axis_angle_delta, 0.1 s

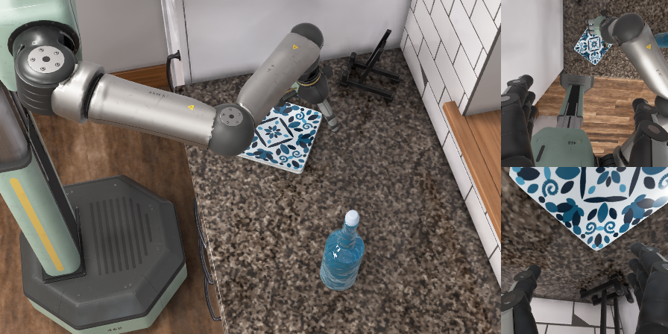R 649 -154 96, 25 7 -97, -31 95 -2, 119, tips 0 -70 145, 23 67 147, 0 67 147, -23 68 147. L 478 -87 583, 0 0 -100, 0 -100 0, 126, tips 0 76 145, 23 -74 147, 0 -74 147, -23 -74 147. Camera 256 -1163 1598, 11 50 -86, 98 -22 0

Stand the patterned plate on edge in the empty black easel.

right position: 0.5 3.3 -1.6; rotation: 0.20 0.30 -0.93 10.2; gripper: 12.0; thumb: 0.0 -0.1 0.0; index: 0.0 0.0 -0.1; middle: 0.0 0.0 -0.1; ring: 0.0 0.0 -0.1
left position: 0.0 0.0 0.0
